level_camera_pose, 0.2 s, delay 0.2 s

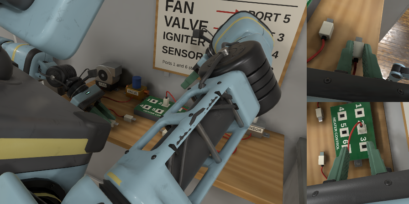R 125 295 664, -50 82 27, 42 -4 91, 31. L -120 408 593, 76 56 -33, -40 0 -92, 17. Base. Camera 433, 2 49 87, 100 -5 0
R531574416450582527542496591031 L470602398576556467460500408017 B500500500

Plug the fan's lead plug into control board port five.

R530572410446577533491456589044 L473585399573561468493461408000
